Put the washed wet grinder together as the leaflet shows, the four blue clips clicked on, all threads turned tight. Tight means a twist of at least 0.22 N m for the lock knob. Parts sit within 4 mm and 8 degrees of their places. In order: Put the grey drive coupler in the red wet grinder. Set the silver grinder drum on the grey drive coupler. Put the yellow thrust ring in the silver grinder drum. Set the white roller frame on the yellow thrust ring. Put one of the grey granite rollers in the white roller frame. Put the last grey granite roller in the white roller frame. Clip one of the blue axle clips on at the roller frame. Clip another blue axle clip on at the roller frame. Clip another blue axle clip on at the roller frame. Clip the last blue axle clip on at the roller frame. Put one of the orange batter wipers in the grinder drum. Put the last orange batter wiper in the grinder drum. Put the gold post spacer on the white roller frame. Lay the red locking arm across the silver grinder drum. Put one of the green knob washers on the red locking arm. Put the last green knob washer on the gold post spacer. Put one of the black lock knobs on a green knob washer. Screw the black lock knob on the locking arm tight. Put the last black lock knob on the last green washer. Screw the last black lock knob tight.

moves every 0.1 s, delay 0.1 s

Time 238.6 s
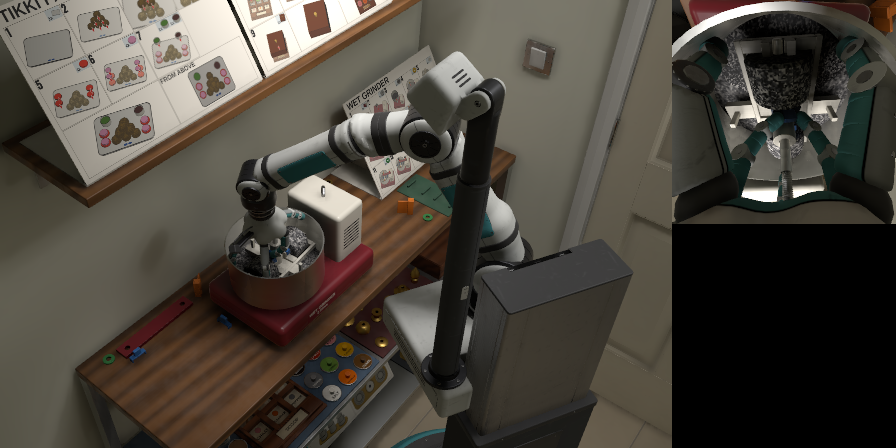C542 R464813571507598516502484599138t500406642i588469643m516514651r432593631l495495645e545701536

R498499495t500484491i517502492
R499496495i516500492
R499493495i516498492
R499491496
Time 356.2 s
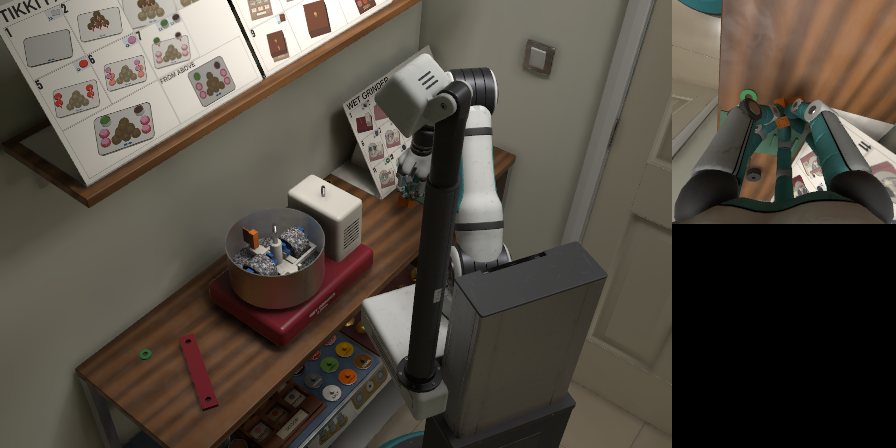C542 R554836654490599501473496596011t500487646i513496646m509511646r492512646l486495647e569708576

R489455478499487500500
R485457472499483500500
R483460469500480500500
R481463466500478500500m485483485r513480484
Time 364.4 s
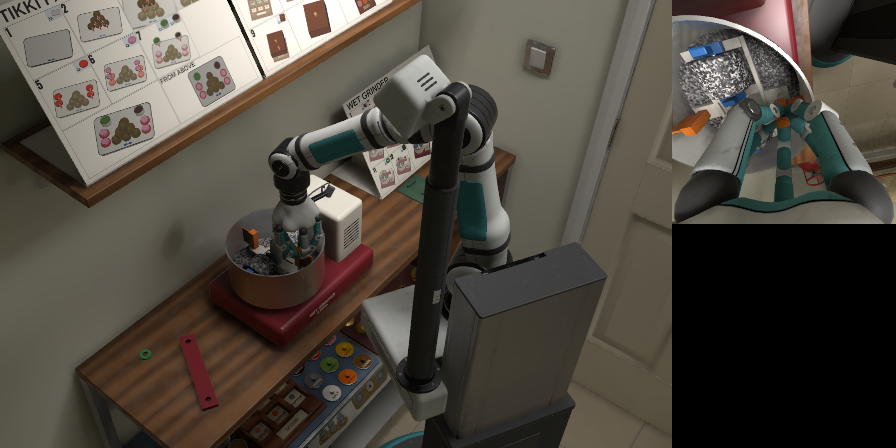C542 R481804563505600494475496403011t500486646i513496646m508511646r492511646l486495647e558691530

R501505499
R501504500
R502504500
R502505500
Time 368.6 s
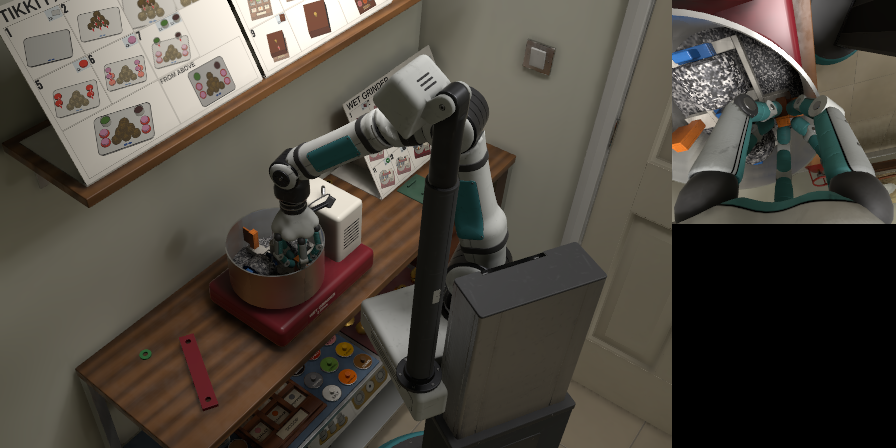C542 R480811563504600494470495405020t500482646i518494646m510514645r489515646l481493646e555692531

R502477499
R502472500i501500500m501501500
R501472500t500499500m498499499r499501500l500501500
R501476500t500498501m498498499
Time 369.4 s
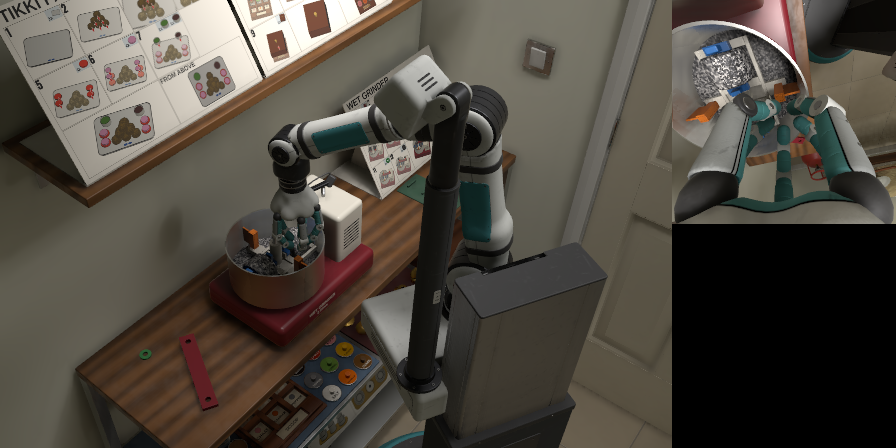C542 R481795563504600494470495405024t500480647i518494646m512516647r488516646l480494646e562690528

Rt500504500i497501501m497497500r498504500l504501500
hold
Rt500503500r494508504
Rr494508503
Rr494508503
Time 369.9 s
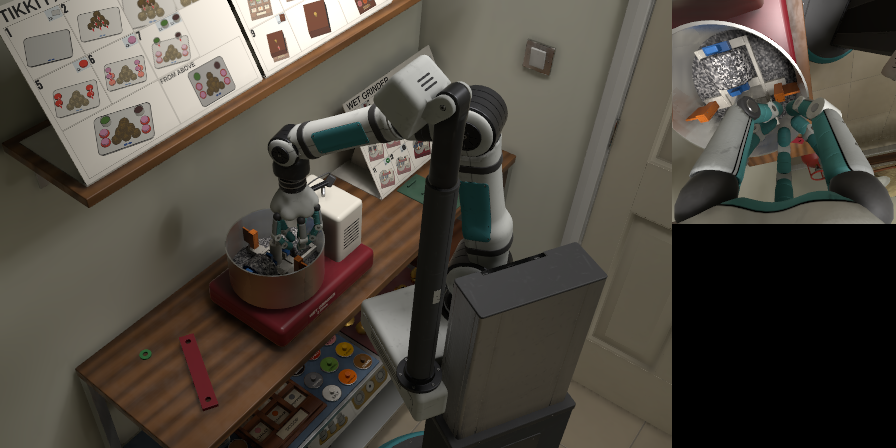C542 R481795563504600494470495405023t500484647i516495647m510514647r485520647l484495646e562690528

Rr494508503
Rr494509502
Rr494509502
Rr494509502
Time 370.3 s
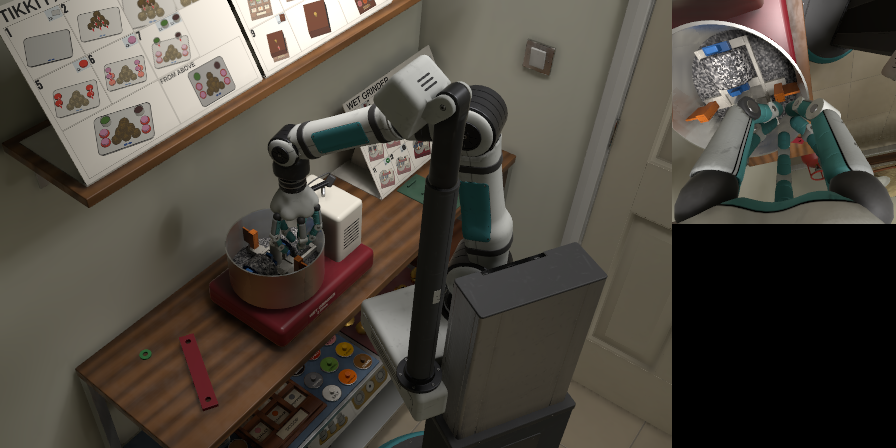C542 R481795563504600494470495405030t500484647i516495647m509513647r479529651l484495646e562690528

Rr494509501
Rr493509501
Rr493509500
R503499501500501500500r493509500
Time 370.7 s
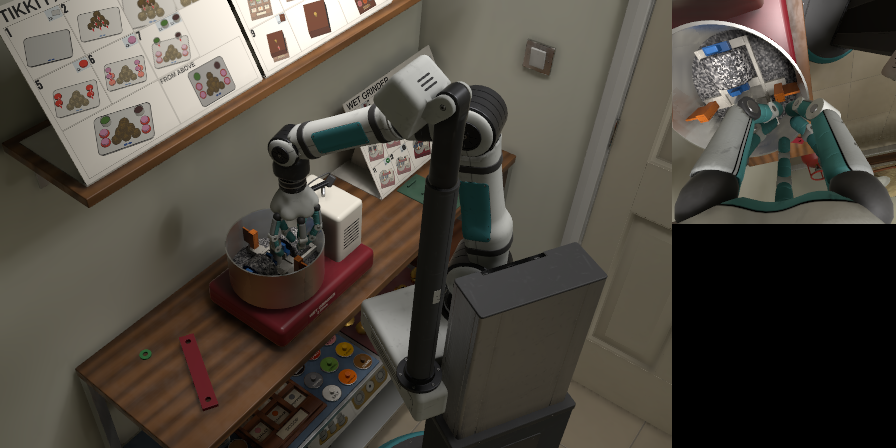C542 R481795563504600494470495405039t500484647i516495647m509513647r470541653l484495646e562690528

R509497506500504499500r493509500
R516494513500507499500r493509499
R526492523500513498500r493509499
R534490530500520497500r494509498
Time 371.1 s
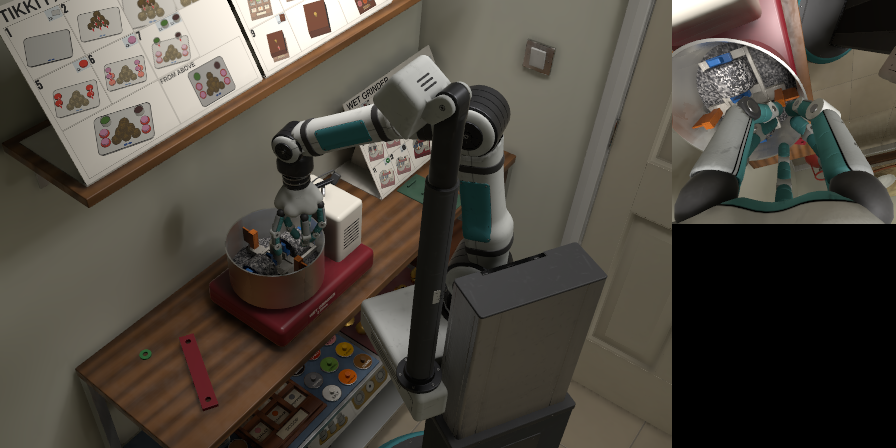C542 R483795565505600494467496406047t500484647i515495647m509513647r463551653l484495646e564690528

R536491535500524496500r494509498
R536493537499527495500r494509498
R533496539499528495500r494509497
R532498540499529495500r494509497
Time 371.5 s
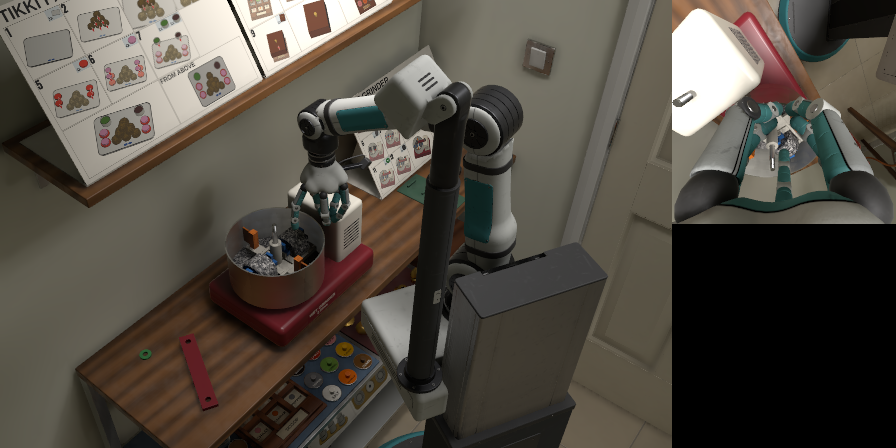C542 R499791580507599490435497424057t500484647i515495647m509513647r454563651l484495646e568689528

R531500541498529495500r494508496
R530503541497529495500r493508496
R529506542497529496500r494508496
R527510543498527496500r494508495
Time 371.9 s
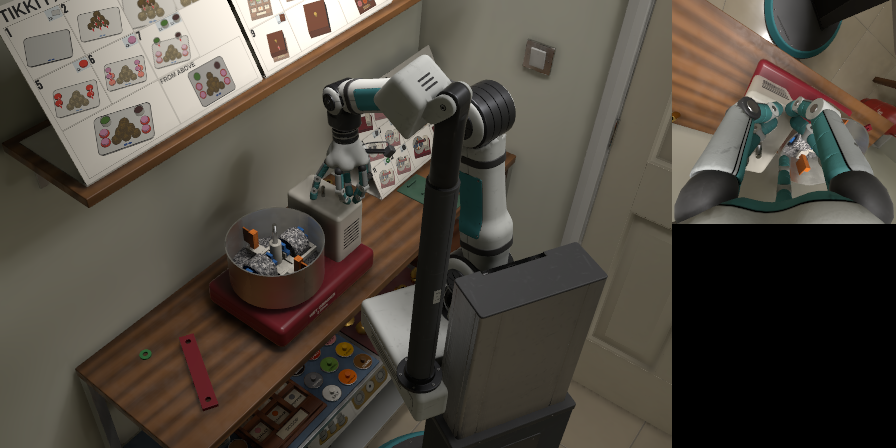C542 R510791596508598484411500455065t500484647i515495647m509513647r448572647l484495646e565690535

R523515542498525496500r490502496
R515521540497524498500r494504496
R504527539497523498500r496505496
R495530538497523498500r498505496
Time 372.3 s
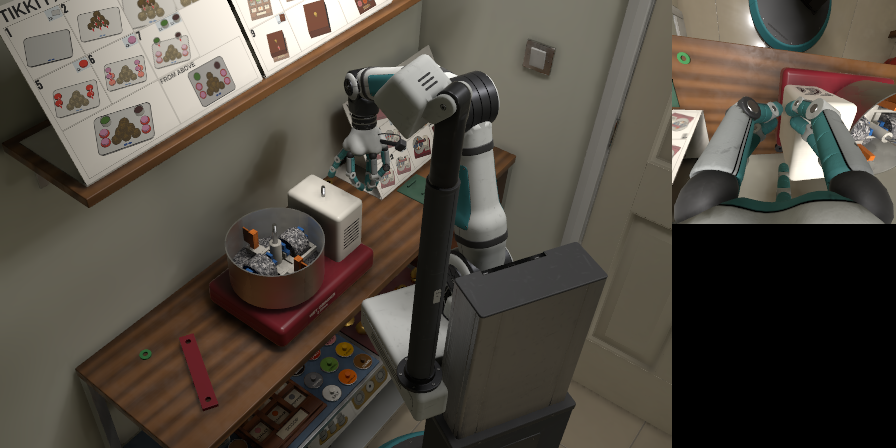C542 R521798616504597475400504498074t500484647i515495647m509513647r439583641l484495646e561694549

R487531537497523499500r498505496
R483530536498523500500r497505496
R481529535498524500500r496505495
R479528535497524500500r496504495
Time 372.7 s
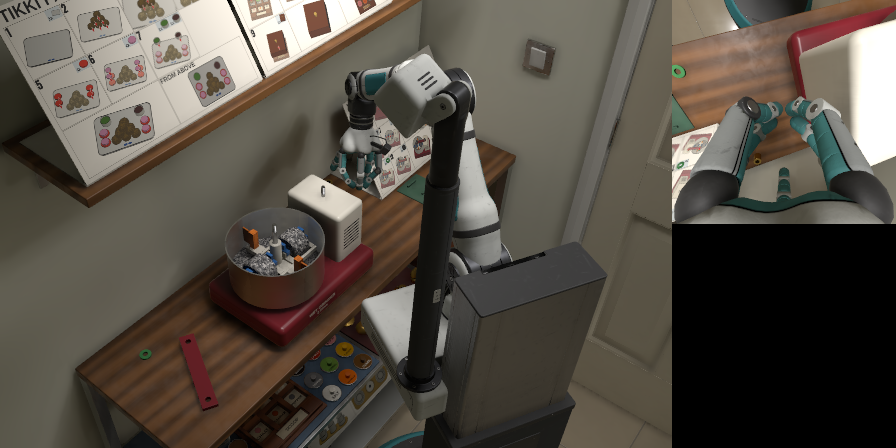C542 R516811633497595469406507532078t500484647i515495647m509513647r436589636l484495646e554705569

R477527536497523501500r497504496
R477525536497522501500r497504496
R480523534498519501500
R484522530499514502500
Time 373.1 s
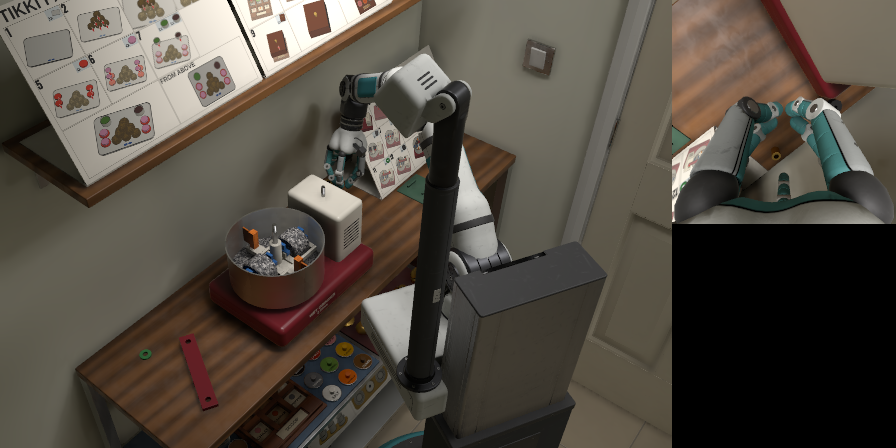C542 R505824649486593467423511563083t500484647i515495647m509513647r432594631l484495646e549720585

R490523518500509502500
R496523507501505501500
R499519501
R500516500
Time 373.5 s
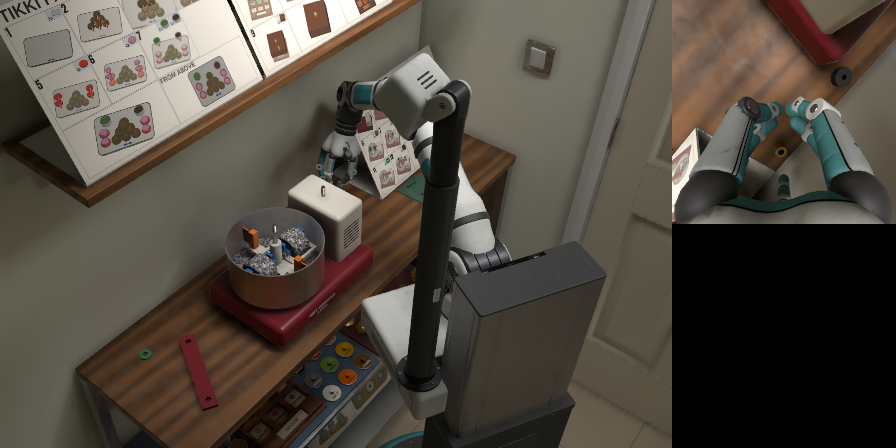C542 R500834658480593468433511574084t500484647i515495647m509513647r431595630l484495646e547731592

R501511500
R501507499
R501503499
hold
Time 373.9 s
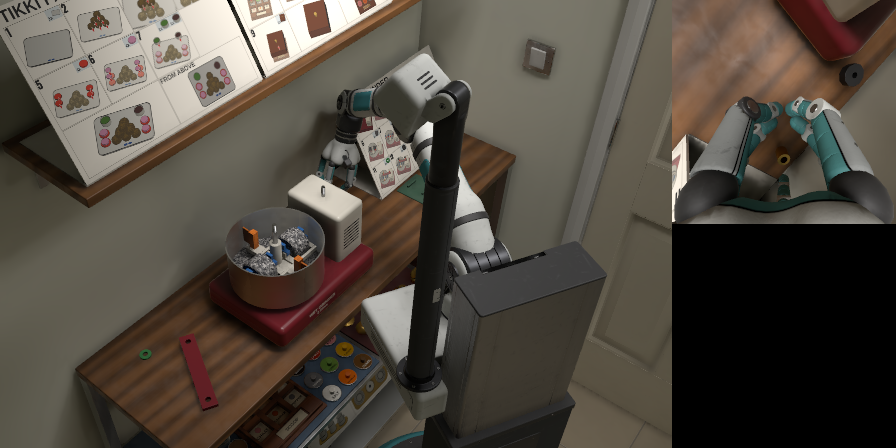C542 R500840658480593469434510574084t500484647i515495647m509513647r431595630l484495646e546734594

hold
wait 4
R503507499
R505515500
R504517500
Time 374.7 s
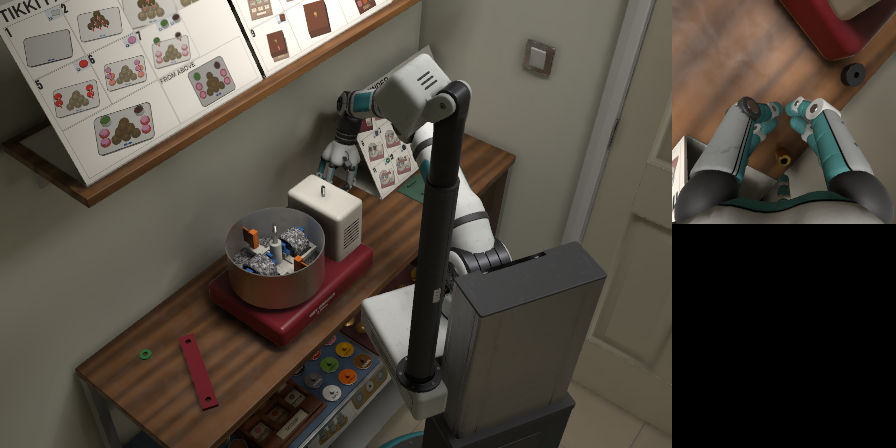C542 R500842658480593469433510574084t500484647i515495647m509513647r431595629l484495646e546734594

R502514500
R502508499500500500500
R501502498
R500499493
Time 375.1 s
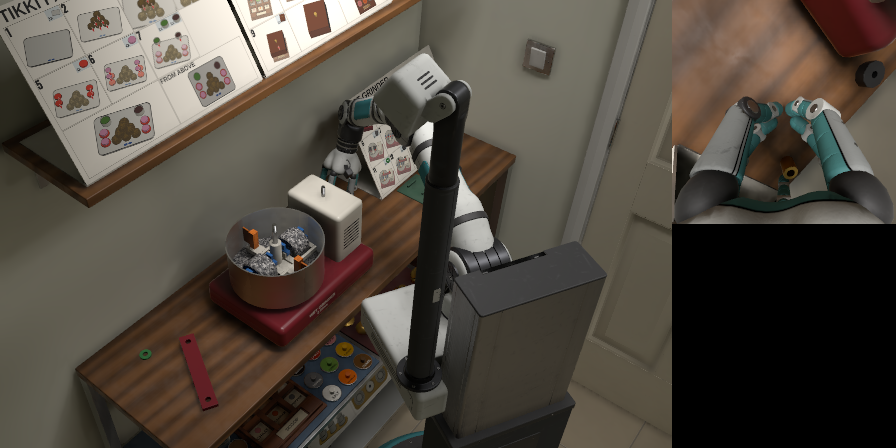C542 R501848658480593469433510574084t500484647i515495647m509513647r431595629l484495646e546738596

R498499487
R496499484r501500500
R496498483
R497499485
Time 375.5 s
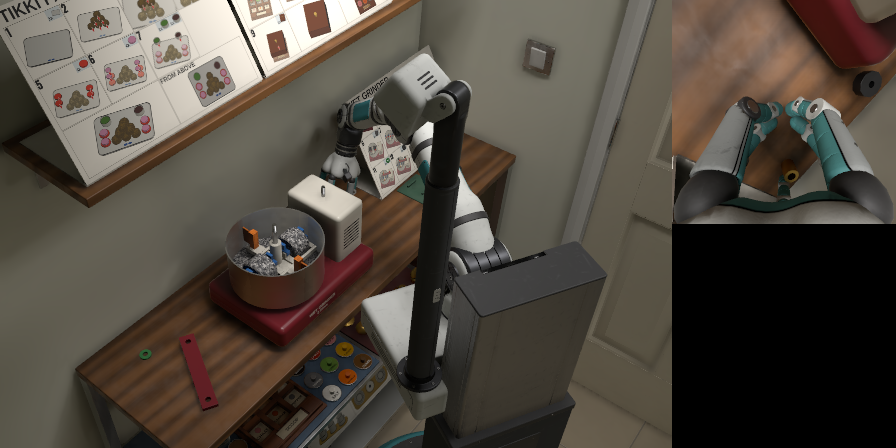C542 R500848654480593469433510574084t500484647i515495647m509513647r431595629l484495646e545734594

R498499488
R499499493
Rr499500500
hold
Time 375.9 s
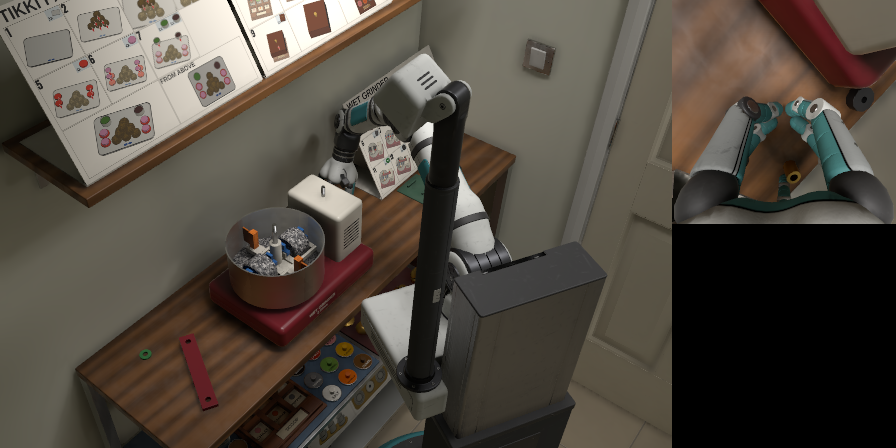C542 R499848649480593469433510574083t500484647i515495647m509513647r432595630l484495646e545731592

hold
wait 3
R496499502
R492499505
R494499503
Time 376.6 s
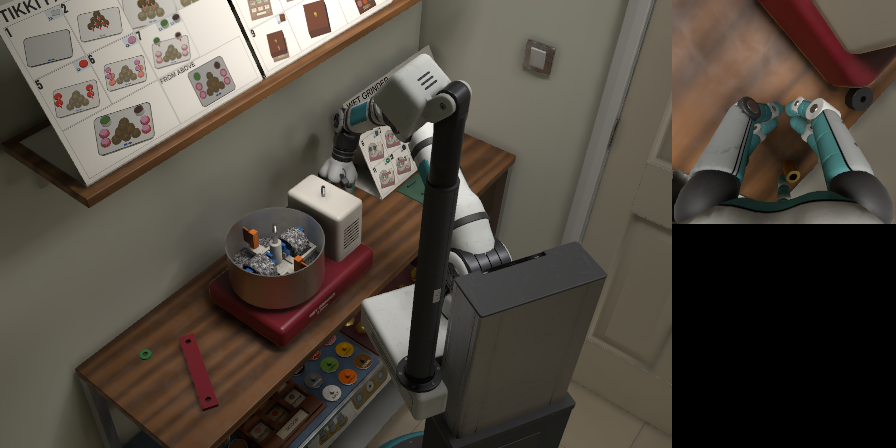C542 R498848649480593469433510574084t500484647i515495647m509513647r431595629l484495646e544732592

hold
R501499494r501500500
R501499488
R501499484
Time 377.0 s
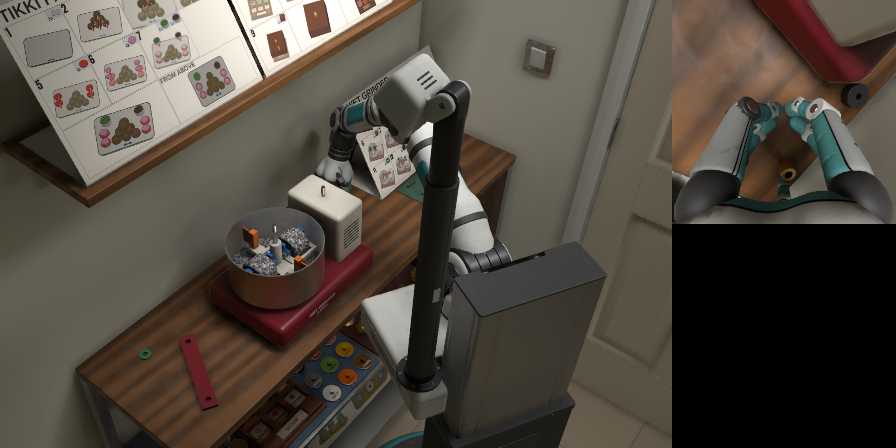C542 R496848650480593469433510574084t500484647i515495647m509513647r431595629l484495646e543733592

R501499484
R501499485
R500499488
hold
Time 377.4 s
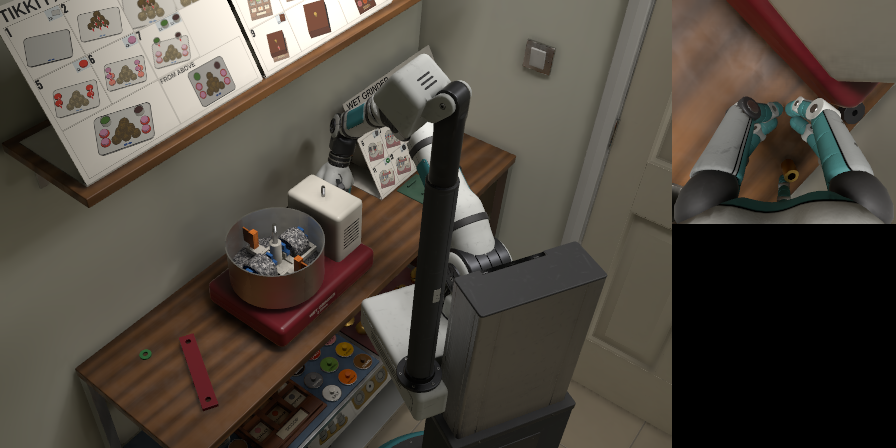C542 R496848644480593469433510574083t500484647i515495647m509513647r431595629l484495646e543728589

R501499498
hold
hold
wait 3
R501487500
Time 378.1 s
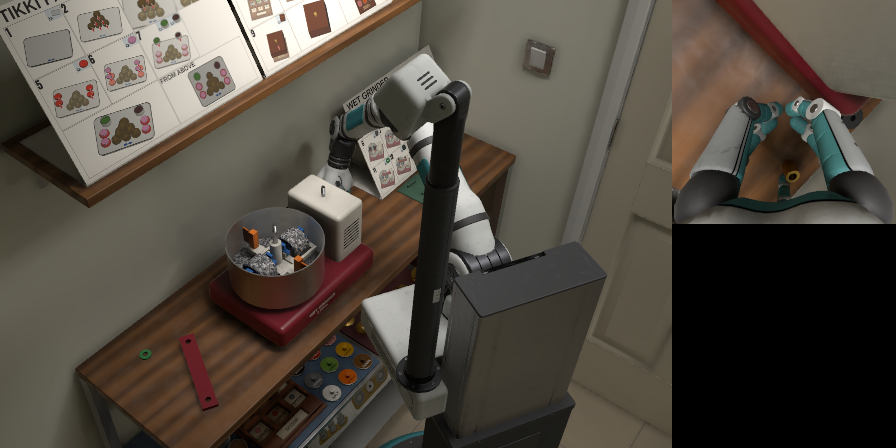C542 R496848641480593469433510574083t500484647i515495647m509513647r431595629l484495646e543727588

R502475502
R502467503
R502466503
R502469502
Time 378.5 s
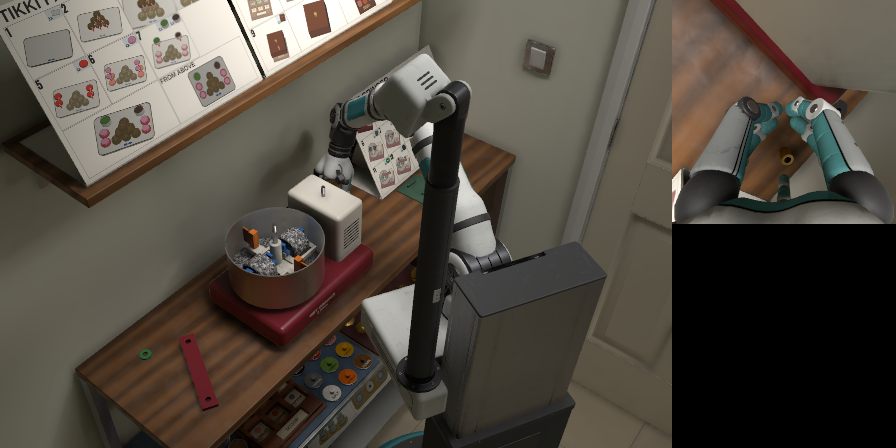C542 R496837643480593469433510574083t500484647i515495647m509513647r431595629l484495646e545723586

R502476501
R501487501
hold
hold
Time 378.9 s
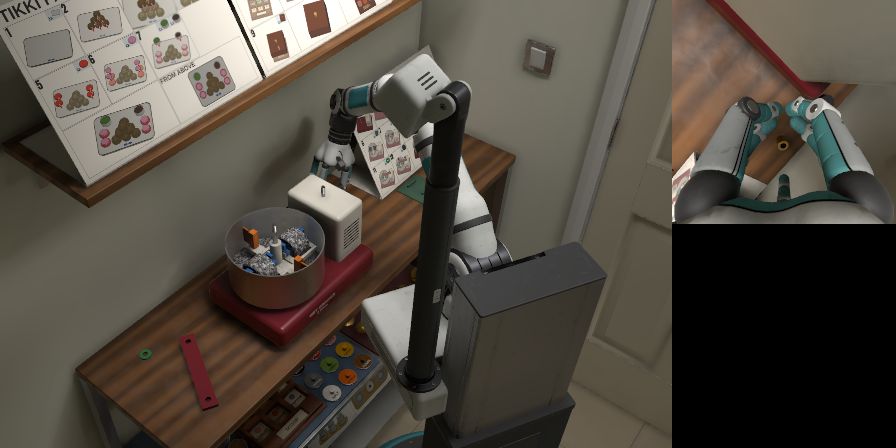C542 R496829643480593469433510574083t500484647i515495647m509513647r431595629l484495646e546720583

hold
R504501501501499500500t500489500i510496500m507509500r515478516l490497501
R506504503503498499500t500486500i514495500m509511500r546437520l487496501
R507505504504498498500t500488500m508510500r543440515l488496500
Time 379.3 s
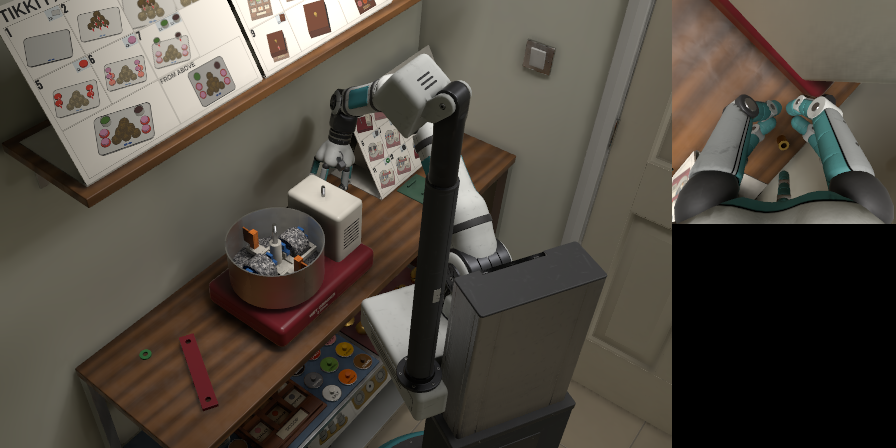C542 R497830644480593469433510573081t500478647i520494647m512517647r439583639l480493647e546720583

R506505504504498497500t500494500i507498500r534453501
R506504504504498497500m502503500r515479496
R505504504504497498500
R505504503505497498500
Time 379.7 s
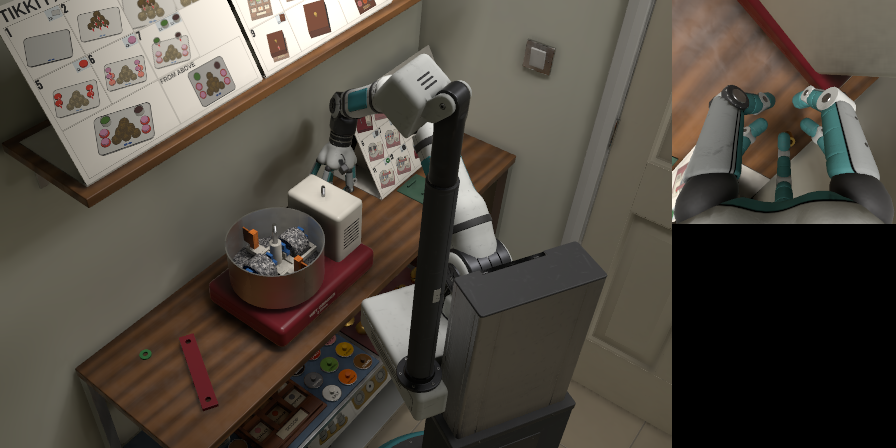C542 R499833646485596474431508572047t500469647i529491647m518525647r480527647l471490646e546720583

R505504503505498497500
R505504503505498497500
R505504504505497498500
R505504504504498498500
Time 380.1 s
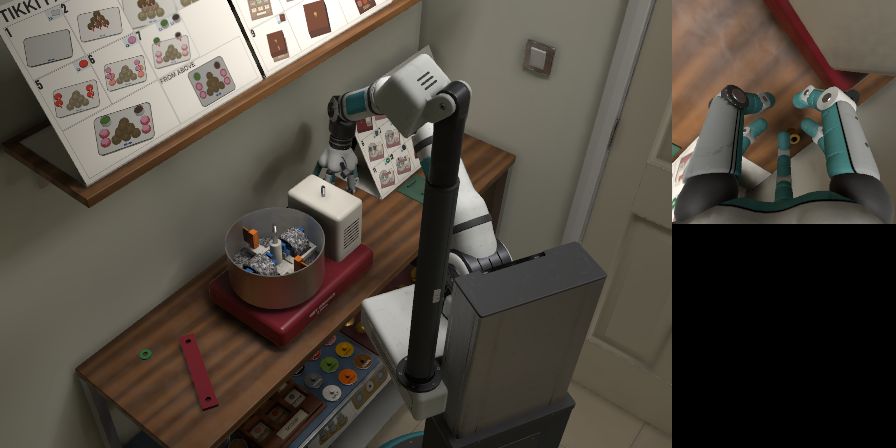C542 R501835648490598481428506569046t500469647i529491647m518525647r481525647l471490646e545719582

R505504504504498498500
R505505504505497498500
R504504504505497498500
R503504504504498498500
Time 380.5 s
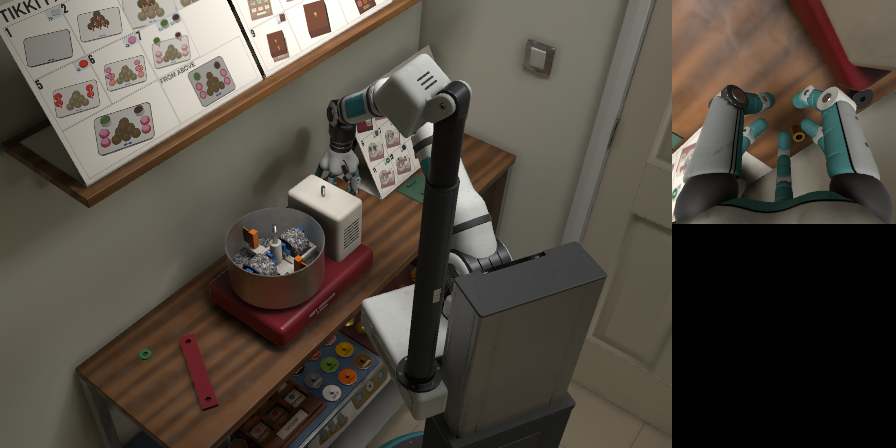C542 R502837650493599487426504567046t500469647i529491647m518525647r481525647l471490646e545719582

R503505506505498498500
R503505506505498498500
R502504506505498498500
R499503507504498498500
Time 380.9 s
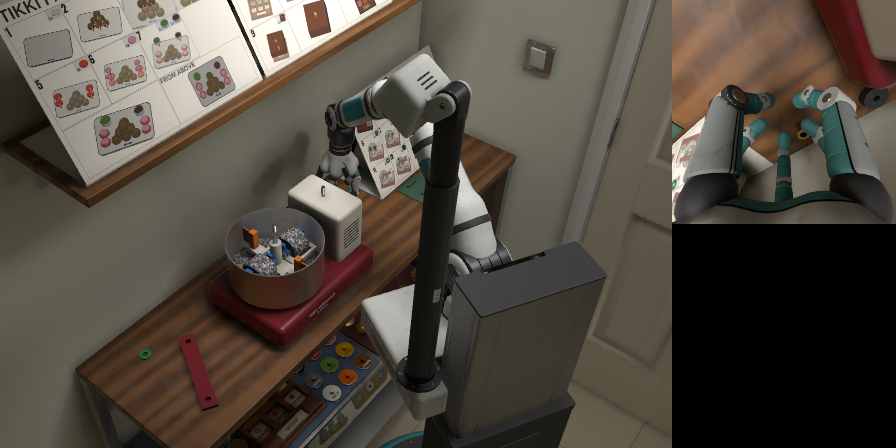C542 R503840653497600494424502564046t500469647i529491647m518525647r481525647l471490646e544720582

R497502507504498498500
R493501509503498498500
R489500510502499499500
R486500512
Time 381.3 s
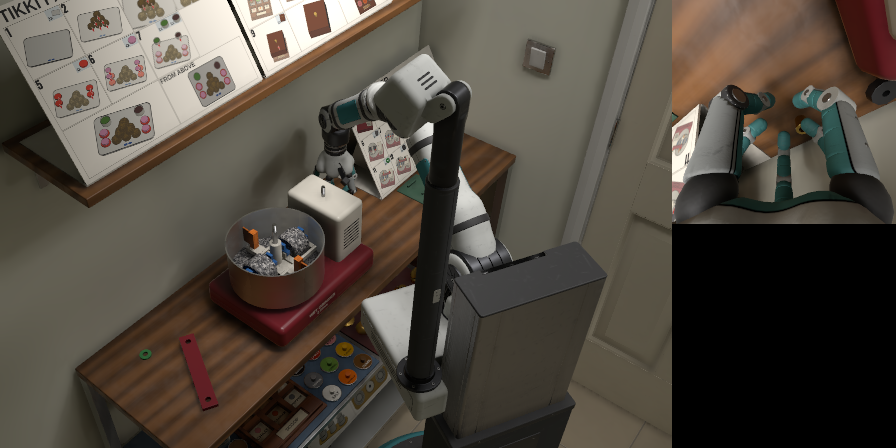C542 R501841657500600498422501562046t500469647i529491647m518525647r481525647l471490646e542722583

R483499514
R483499514
R485499512
R490499509
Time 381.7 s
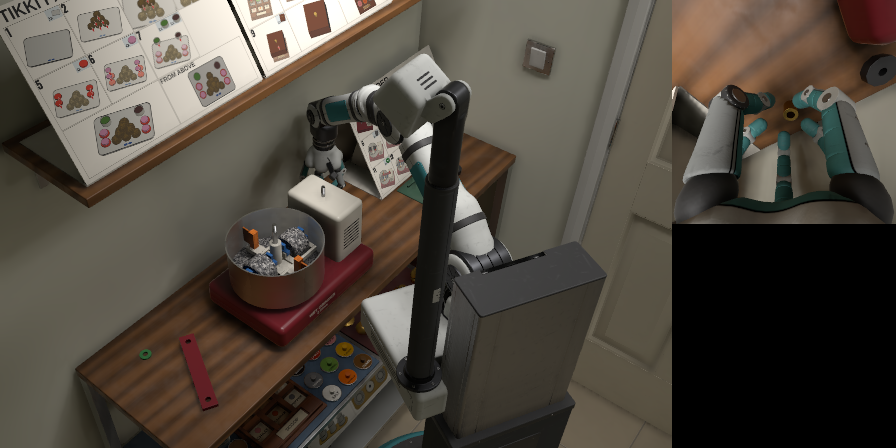C542 R493841663500600499422501562046t500469647i529491647m518525647r481525647l471490646e538728586

R494498506
R497498503
hold
hold
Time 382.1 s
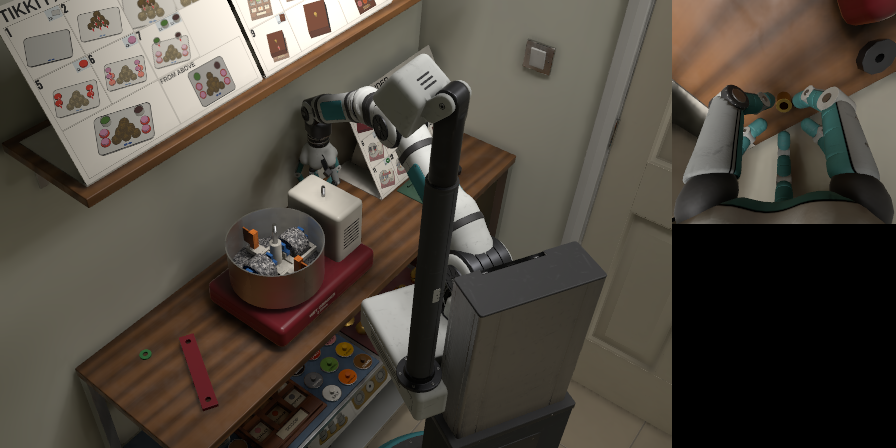C542 R490841666500600499422501562046t500469647i529491647m518525647r481525647l471490646e536732588

hold
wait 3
R502507499
R502515499501500500500
R502518499
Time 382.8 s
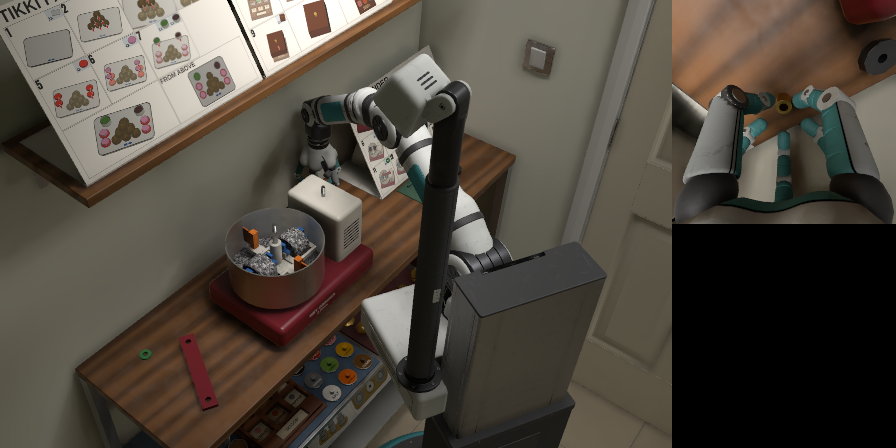C542 R490843666500600499422500562046t500469647i529491647m518525647r481525647l471490646e536732588

R501516499
R502513499
R501509499
R501504499
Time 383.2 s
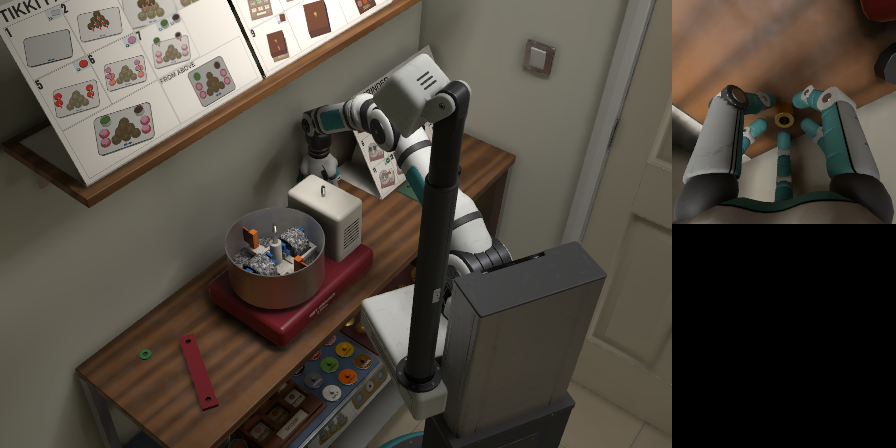C542 R490851666500600500422500562046t500469647i529491647m518525647r481525647l471490646e535736590

hold
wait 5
Rt500504500i496501500m498497500r502497500l503501500
Rt500507500i493502500m496494500r504494500l506502500
Rt500510500i490503500m494492500r506492500l509503500
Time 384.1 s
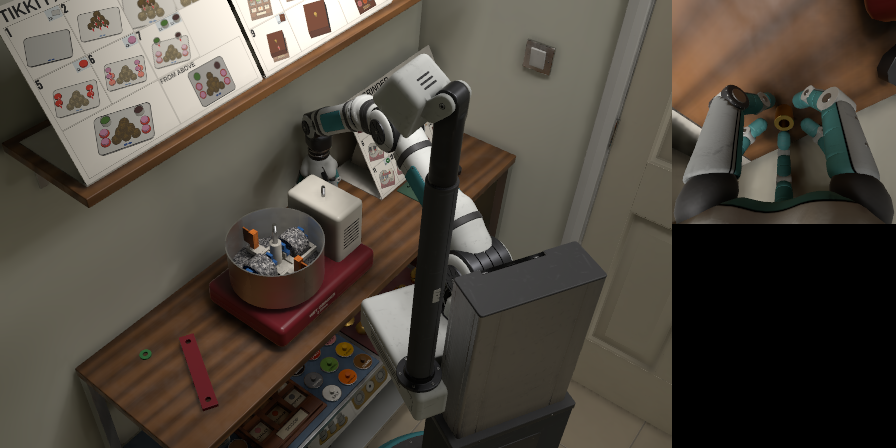C542 R490851666500600500422500562045t500470647i528491647m518525647r482525647l471490646e535736590

Rt500511500i489504500m493491500r507491500l511504500
Rt500505500i494502500m496496500r504495500l510503500
Rt500505500i494502500m496495500r504495500l505502500
Rt500502500i497501499m499498499r502498499l502501499
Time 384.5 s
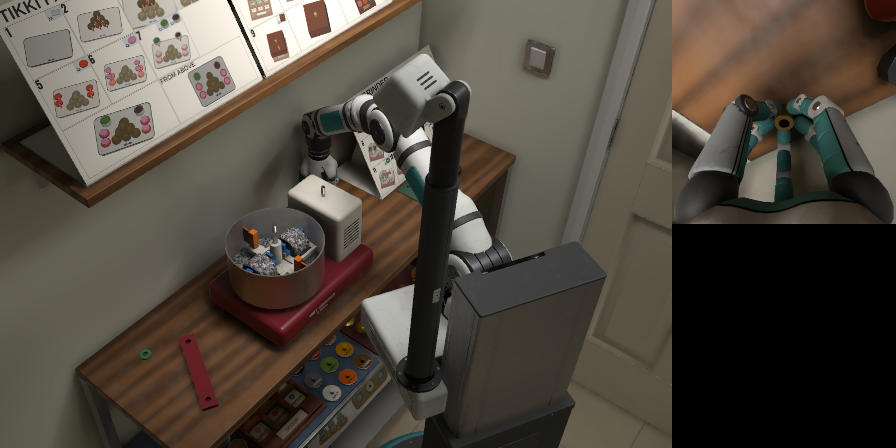C542 R490851666500600500422500562024t500481647i519494647m512517647r488517647l480494647e535736590

Rt500506497i491503495m495493495r505493495l507503495
Rt500510494i485505490m491488491r509487491l514505491
Rt500509495i486505492m492490493r508489493l512504493
Rt500509495i486505492m492489493r509489492l513504493
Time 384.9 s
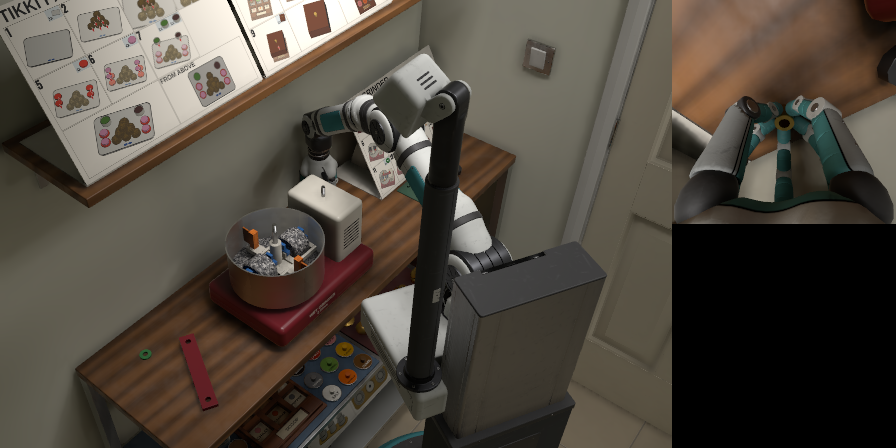C542 R490851666500600500422500562018t500484646i516495647m510514646r489514646l483495646e535736590

Rt500509495i485505491m492488492r510488491l514504492
hold
hold
R501488500i485506491
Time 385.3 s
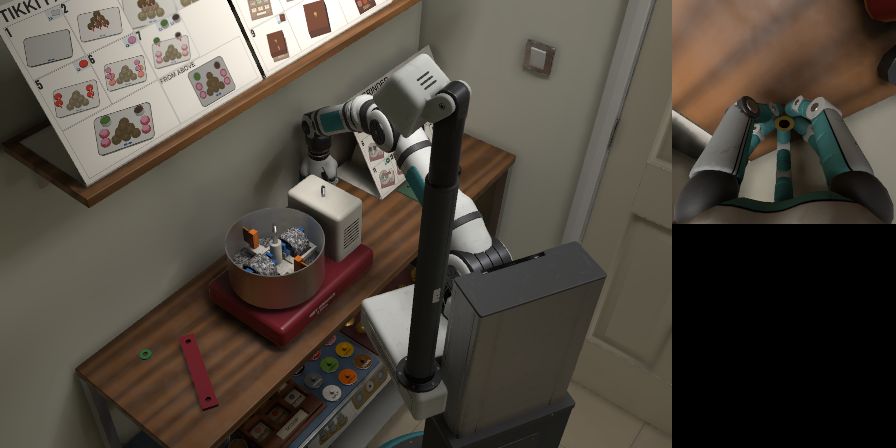C542 R490851666500600500422500562018t500484646i516495646m510514646r489514646l484495646e535736590

R502477499
R503466497
R505460494t500510494i484506490m491487491r511487491l515504491
R508455488t500512493i482507489m489486490r512485490l518504490
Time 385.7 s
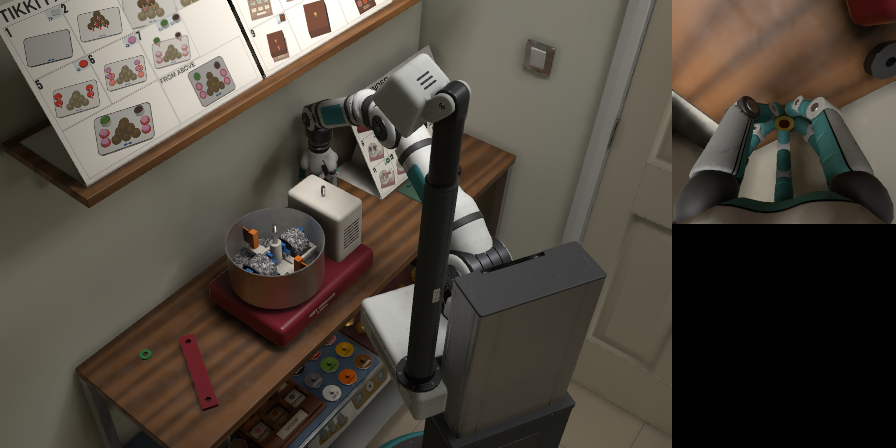C542 R491843665500600500422500562018t500484646i516495646m510514646r489514646l484495646e536731587

R512454481t500513492i480508487m488484488r513484488l519505488
R514454475t500514491i479508486m488483487r514483486l520505487
R515456471
R515458468r514483487l520505488
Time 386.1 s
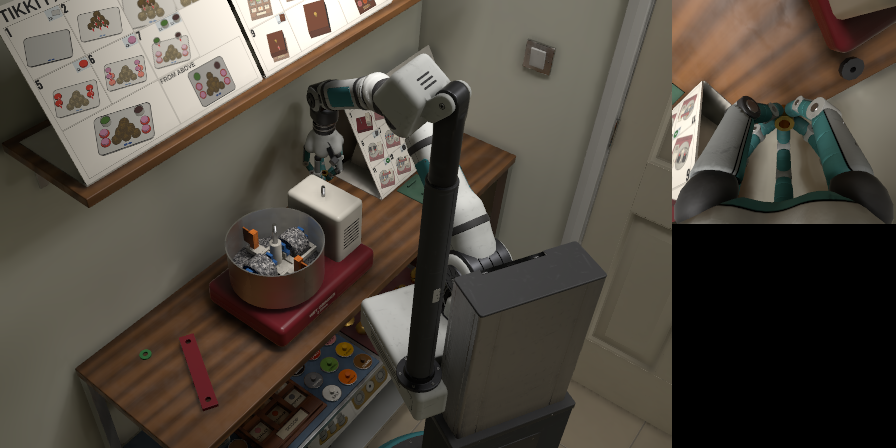C542 R495823658500600501422499562017t500485645i515495646m510514646r489514646l484495645e542717578

R515460466
R514461464
R513463462
R510465460
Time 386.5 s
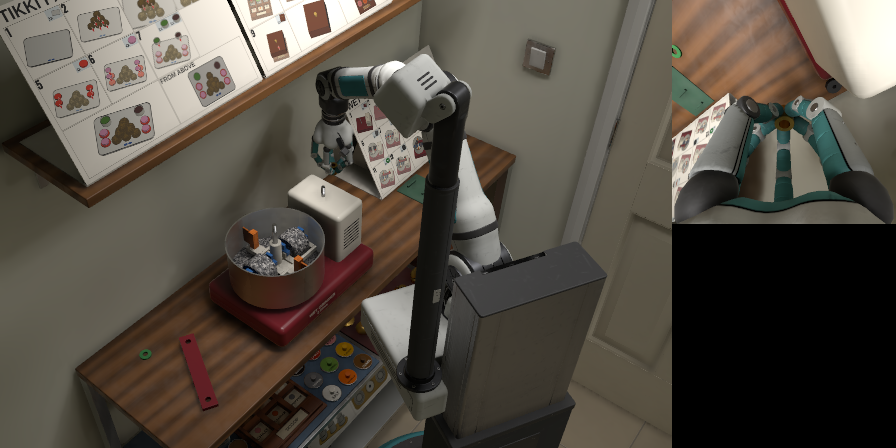C542 R500808645500600501422499562017t500485645i515494646m510514646r489514646l484495645e550703563

R507466458
R502469456
R498472454
R491477453
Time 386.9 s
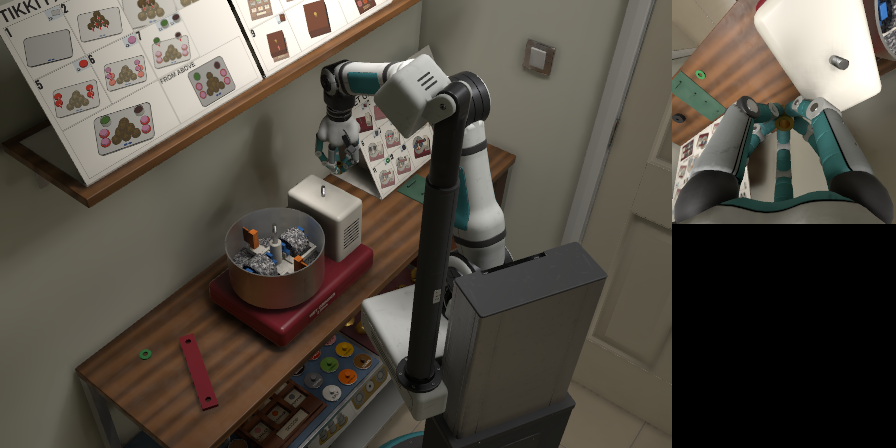C542 R503791625500600501422499562017t500485645i515494646m510514646r489514646l484495645e558694546

R486482452
R479489453
R473494455499501500500
R468499458t500514492i480509486r515484487l520504488
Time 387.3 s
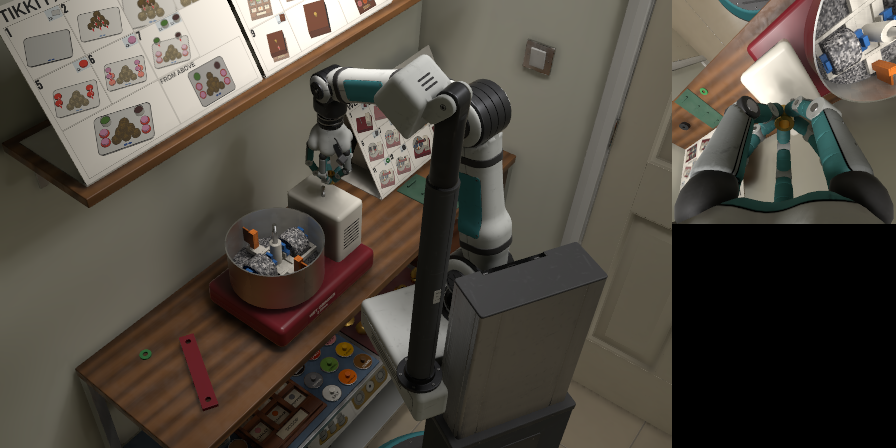C542 R497784604500600501422500562017t500485645i515494646m510514646r489514646l484495645e564690533

R466501460
R464502463
R464502467
R468502472
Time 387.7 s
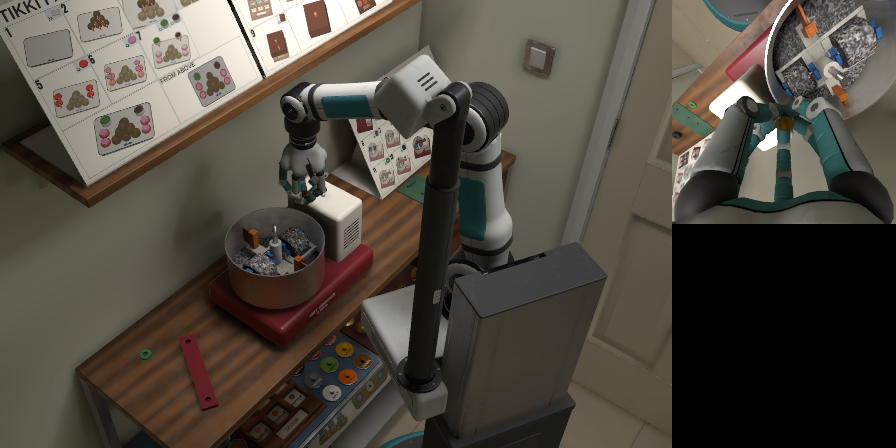C542 R482784587501600501422500563017t500485645i515495646m510514646r489514646l484495645e562690531

R474502478
R481501484
R487501488
R491500492
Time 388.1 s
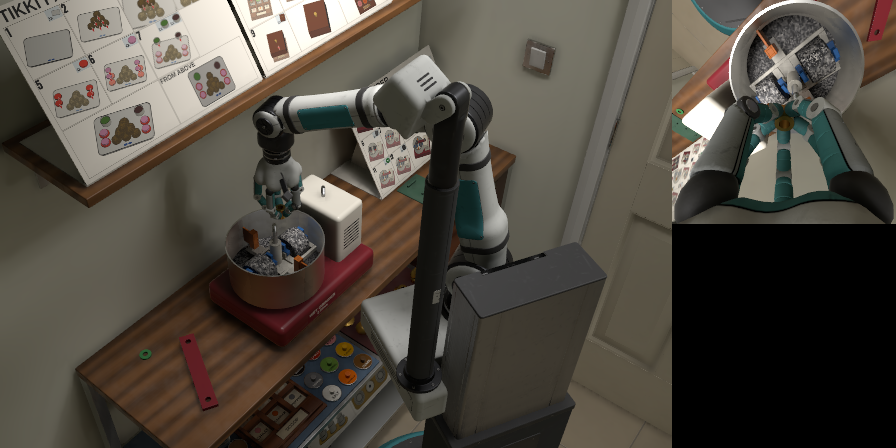C542 R470785576501600500422500563017t500485645i515495646m510514646r489514646l484495645e556692532

R494500495
hold
R501499499
R502499499500500501500
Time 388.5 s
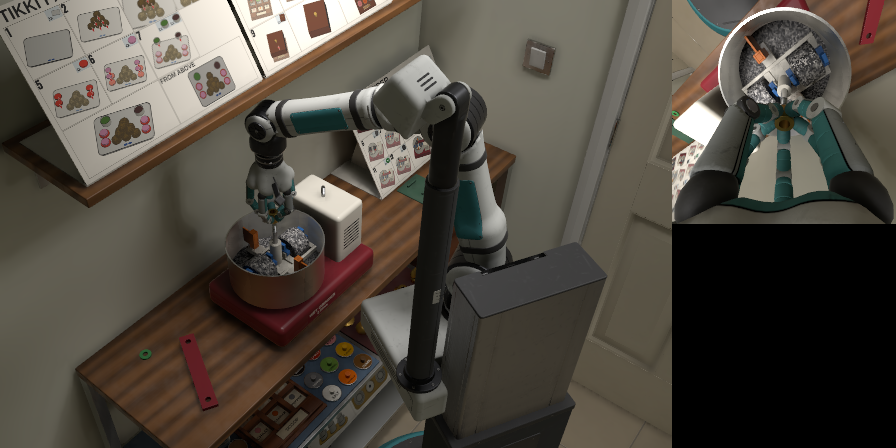C542 R466786574500600500422500563017t500485645i515495646m510514646r489514646l484495645e554692532

hold
Ri480510487m487483488r516484487
hold
hold
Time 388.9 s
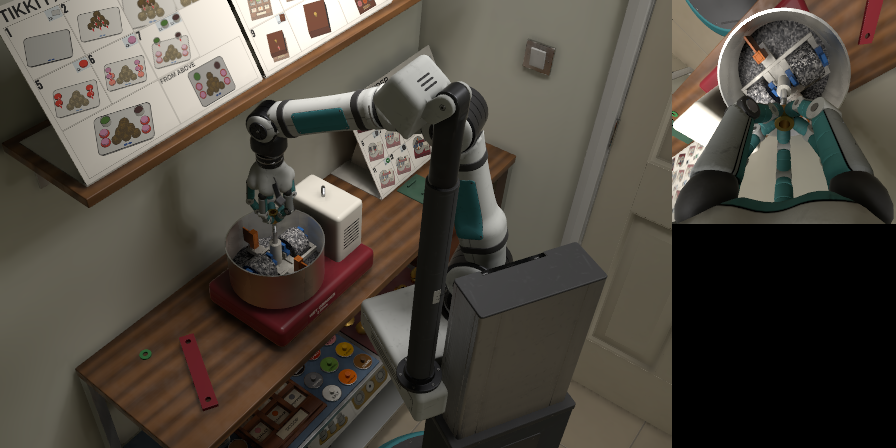C542 R466786574500600500422500563017t500485645i515495646m510514646r489514646l484495645e555692532

hold
R501500500
R501502500
R502503500
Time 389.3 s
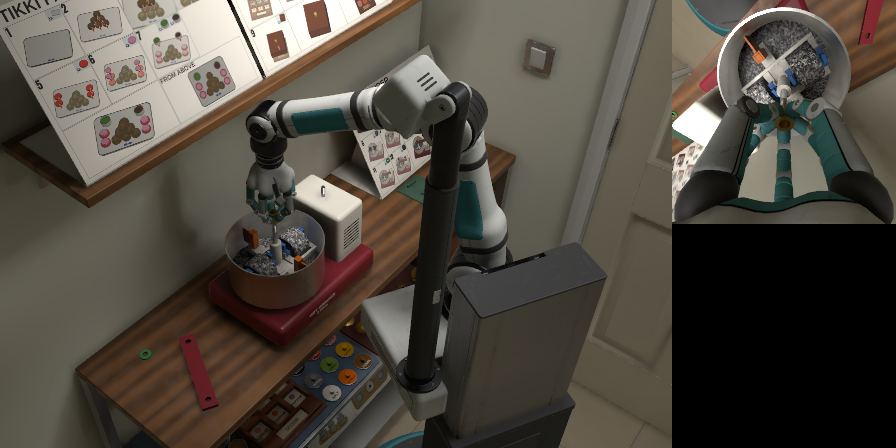C542 R466786574500600500422500563017t500485645i516495646m510514646r490514646l484495645e554692532

R502504500
R501504500t499514492i480510486m487483487r516484486l519504489
R501504499
R501504499500500500500
